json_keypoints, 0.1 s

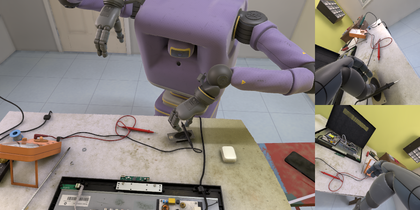R 526 -107 271, 0 0 -100, 100 0 0, 83, tips 17 -11 104, 26 92 107, 7 92 107. L 555 168 63, -1 0 -100, -78 63 1, 17, tips 16 -24 106, 26 -56 107, 7 -56 107. Camera 1064 341 610, -67 -35 -65, -47 88 0
{"right": {"points": [526.4, -106.8, 390.7, 474.8, -106.9, 270.8, 577.4, -107.1, 270.6], "thumb": [16.7, -10.8, 104.2], "index": [26.3, 91.7, 106.6], "middle": [7.2, 91.7, 106.6]}, "left": {"points": [555.7, 167.2, 183.2, 540.4, 179.1, 63.4, 568.8, 156.0, 63.1], "thumb": [16.3, -24.2, 105.7], "index": [26.3, -56.4, 106.8], "middle": [7.2, -56.4, 106.8]}}

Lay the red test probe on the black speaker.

{"right": {"points": [526.3, -107.0, 390.6, 474.8, -107.0, 270.7, 577.4, -107.1, 270.6]}, "left": {"points": [563.5, 146.5, 187.8, 545.7, 155.2, 68.0, 577.2, 136.9, 67.6], "thumb": [16.4, -23.9, 105.8], "index": [26.3, -56.5, 106.8], "middle": [7.2, -56.5, 106.8]}}
